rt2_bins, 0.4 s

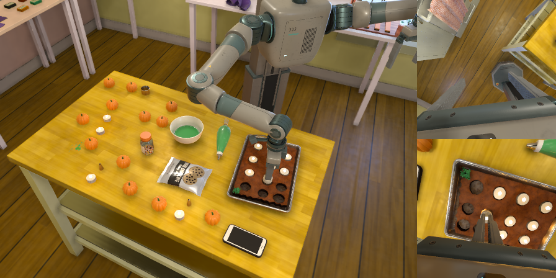R 633 -364 56, 1 0 -100, -87 50 -1, 9. L 429 325 323, 0 0 -100, 0 -100 0, 128. Base. Camera 1334 -868 1075, -67 24 -71, 32 95 2

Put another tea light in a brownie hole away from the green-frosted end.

0 128 128 117 128 129 128 240 128 128 128 128 128 128 0 128 128 128
